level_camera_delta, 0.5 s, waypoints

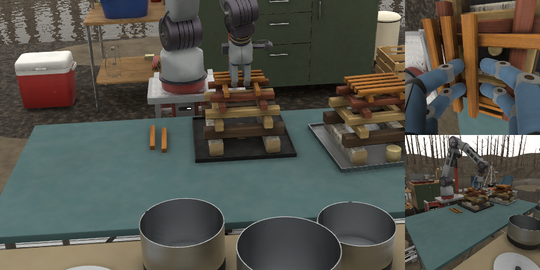R 85 616 1631, -1 92 40, 3 40 -92, 19, tips 18 -18 146, 18 18 146, -18 18 146, -18 -18 146. Base. Camera 820, -2 44 90, 100 4 0

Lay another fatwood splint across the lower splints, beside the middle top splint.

R487466501498508500505t500498500i500502500m500501500r500498500 B500500500
